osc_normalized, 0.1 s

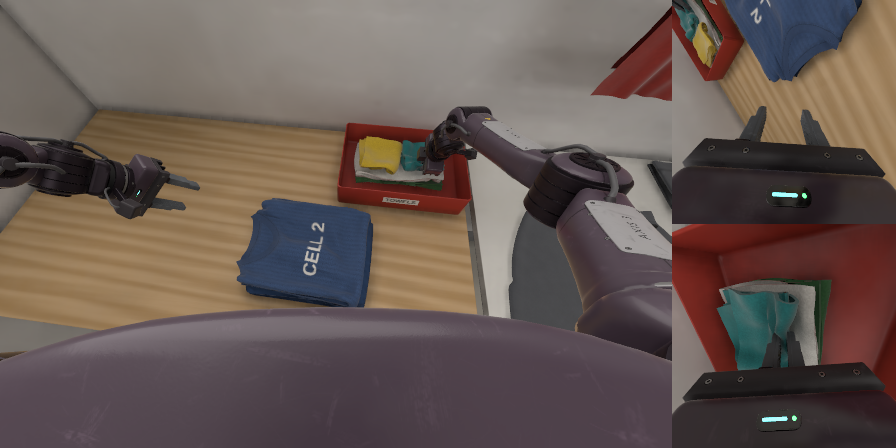R 695 -289 66, 37 -4 -93, -92 11 -37, 9. L 453 339 249, 34 -41 -85, -54 65 -53, 50. Base. Head 0 62. Camera 120 2 746, 47 0 -88, 0 -100 0

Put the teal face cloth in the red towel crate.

[-0.016, 0.004, 0.003, 0.000, 0.012, 0.000, 0.92, 0.000, 0.000, 0.000, 0.000, 0.000, 0.000, 0.10, 0.000, 0.000, 0.000, 0.000, 0.000]
